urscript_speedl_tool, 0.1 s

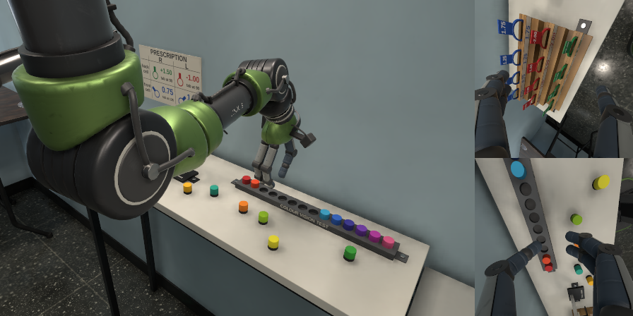R 96 381 616, -2 100 -3, -70 -3 -71, 36, tips 0 -27 145, 12 26 147, -12 26 146. L -350 373 801, 21 88 43, -39 48 -78, 126, tips 0 75 145, 12 -74 147, -12 -74 147. Base. Camera 472, 2 48 88, 100 -3 0

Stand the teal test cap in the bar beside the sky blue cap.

speedl(in_tool([-0.228, 0.078, -0.002, 0.03, 0.00, -0.46]), a=5) # right
rq_move(182) # right
set_thumb([0.000, 0.000, 0.000]) # right
set_index([0.000, 0.000, 0.000]) # right
set_middle([0.000, 0.000, 0.000]) # right
speedl(in_tool([0.000, 0.000, 0.000, 0.00, 0.00, 0.00]), a=5) # left
rq_move(0) # left
set_thumb([0.000, 0.000, 0.000]) # left
set_index([0.000, 0.000, 0.000]) # left
set_middle([0.000, 0.000, 0.000]) # left
set_base([0.000, 0.000, 0.00])
